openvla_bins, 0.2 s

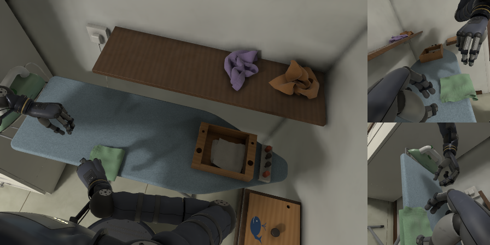R -305 178 849, -7 16 99, -68 -73 7, 52, tips 15 14 124, 24 80 125, 7 80 125, -10 40 66, -22 39 59. L -433 31 905, 34 68 64, -94 27 21, 17, tips 15 -31 124, 24 -63 126, 6 -63 125, -10 -40 66, -21 -39 60. Base. Camera 1833, 7 -47 -88

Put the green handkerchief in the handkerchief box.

133 132 130 144 112 142 137 128 128 128 128 128 128 128 128 128 128 128 128 128 128 128 127 127 127 124 118 123 46 128 128 128 128 128 128 128 128 128 128 128 128 128 128 128 128 128 128
